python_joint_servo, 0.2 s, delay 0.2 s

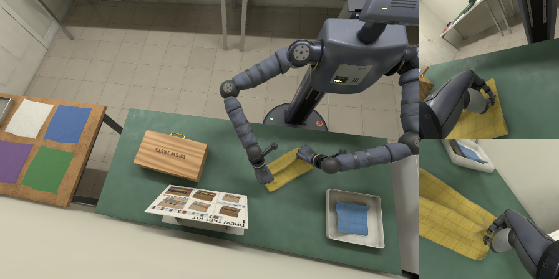R joints 56 62 -76 94 81 -37 -8, 547 -276 815, -2 6 -100, 80 60 2, 0, tips 16 40 123, 16 54 124, 7 45 62, -10 43 56, -22 42 51. L joints 73 7 -99 76 114 -65 -81, 406 -92 816, 0 0 -100, 77 64 0, 0, tips 16 -39 123, 17 -53 124, 7 -45 63, -10 -43 56, -22 -42 51. Torso joints 690. Base. Camera 782 -423 1960, -33 -15 -93, -16 98 -10
right.servo_j([0.969, 1.080, -1.332, 1.644, 1.412, -0.638, -0.133])
right.gripper.move(0.000)
right.move_thumb(0.016, 0.040, 0.123)
right.move_index(0.016, 0.054, 0.124)
right.move_middle(0.007, 0.045, 0.062)
right.move_ring(-0.010, 0.043, 0.056)
right.move_little(-0.022, 0.042, 0.051)
left.servo_j([1.278, 0.116, -1.725, 1.321, 1.989, -1.142, -1.420])
left.gripper.move(0.000)
left.move_thumb(0.016, -0.039, 0.123)
left.move_index(0.017, -0.053, 0.124)
left.move_middle(0.007, -0.045, 0.063)
left.move_ring(-0.010, -0.043, 0.056)
left.move_little(-0.022, -0.042, 0.051)
torso.move(0.690)
base.move(0.000, 0.000, 0.000)

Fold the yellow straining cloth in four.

right.servo_j([0.963, 1.092, -1.330, 1.656, 1.413, -0.630, -0.135])
right.gripper.move(0.004)
right.move_thumb(0.015, 0.031, 0.123)
right.move_index(0.015, 0.063, 0.125)
right.move_middle(0.007, 0.044, 0.069)
right.move_ring(-0.010, 0.042, 0.060)
right.move_little(-0.022, 0.041, 0.054)
left.servo_j([1.275, 0.110, -1.726, 1.324, 1.984, -1.136, -1.412])
left.gripper.move(0.004)
left.move_thumb(0.015, -0.031, 0.124)
left.move_index(0.016, -0.062, 0.125)
left.move_middle(0.007, -0.044, 0.068)
left.move_ring(-0.010, -0.041, 0.061)
left.move_little(-0.021, -0.040, 0.056)
